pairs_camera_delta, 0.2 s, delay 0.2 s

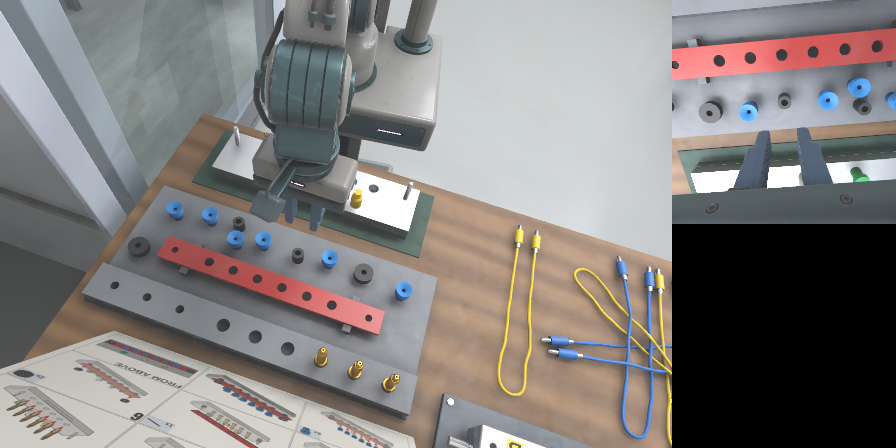R -44 -10 568, -9 51 86, -94 -32 9, 24. Camera 588, 9 -52 -85

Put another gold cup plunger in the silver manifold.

position x=+19 y=+91 z=-50 rotation rx=-0.3 ry=+0.0 rz=+0.0
